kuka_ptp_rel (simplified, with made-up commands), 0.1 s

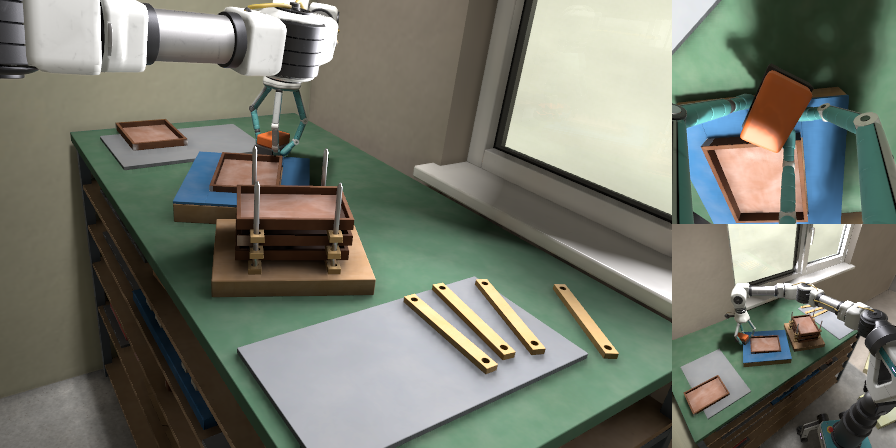R joints 85 58 -79 57 -93 92 -57, 618 -479 860, -4 6 -100, -57 -82 -2, 39, tips 0 -44 198, 13 12 196, -10 13 195. Torso joints 299. Base. Camera -606 -572 1290, 90 -4 -44, -1 -100 8

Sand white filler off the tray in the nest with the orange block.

PTP_REL {A1 -0.04, A2 -0.65, A3 -0.08, A4 2.08, A5 -0.20, A6 0.03, A7 -0.62}
GRIP(23.9)
